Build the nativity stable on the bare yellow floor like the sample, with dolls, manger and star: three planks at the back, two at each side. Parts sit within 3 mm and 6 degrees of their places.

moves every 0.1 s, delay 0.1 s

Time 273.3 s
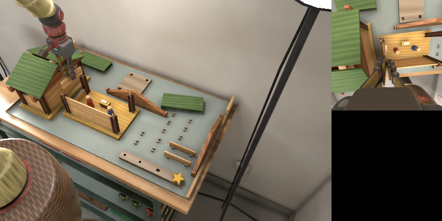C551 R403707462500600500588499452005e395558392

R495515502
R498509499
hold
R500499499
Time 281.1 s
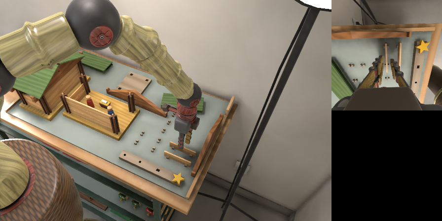C551 R520737401499600501457500410022e464584370

R499501499500500499500
hold
hold
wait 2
R499498501
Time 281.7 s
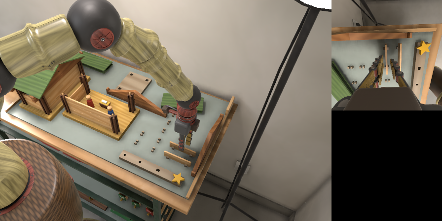C551 R521739400500600501456501410022e465586370

R498498502
hold
hold
hold
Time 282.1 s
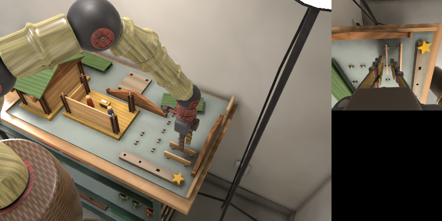C551 R520739401500600501456501410022e464586370

R498503500
R498509500
R497515500
R498517500
R498514499
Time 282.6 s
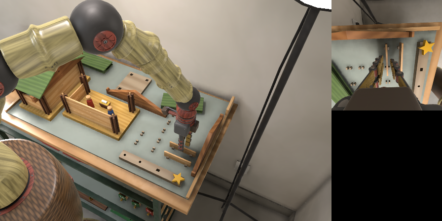C551 R520742401500600501456501410022e466589371

R499508500
R499502500
hold
R499498500
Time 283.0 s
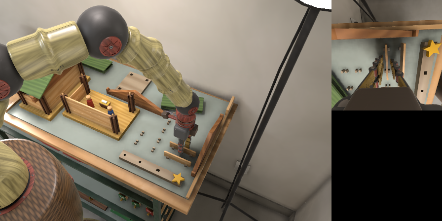C551 R520747401500600501456501410022e467592372

hold
R499498500500500500478
R499498500
hold
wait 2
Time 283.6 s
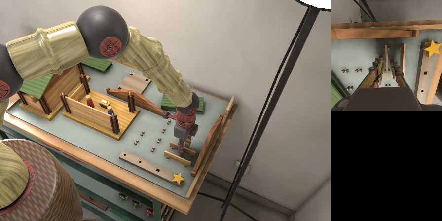C551 R520747401500600501456501410022e467592372

hold
hold
hold
hold
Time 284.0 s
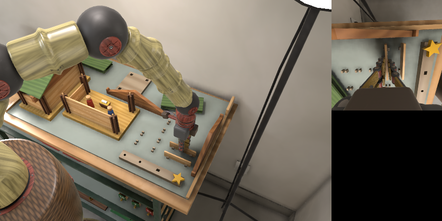C551 R520747401500600501456501410005e467592372

hold
R499497499
R499490499
R498481500
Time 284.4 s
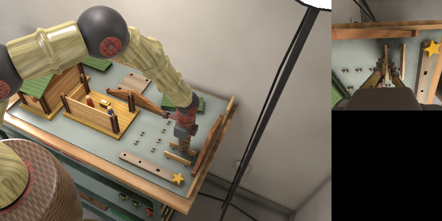C551 R520747401500600501456501410005e467592372

R496465501500499500500
R492453503500496500500
R485442508500490500500
R475440512499483500500
